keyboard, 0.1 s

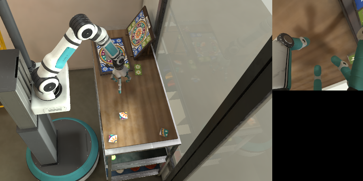R 24 1466 1053, 14 99 5, 96 -15 23, 64, tips 0 -39 147, 112 -37 129, 24 32 147, -24 33 146, -108 -35 134. Base. Camera 1539, 7 83 55, 100 -9 0

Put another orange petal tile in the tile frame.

> d1 r1 s8 e3 x1
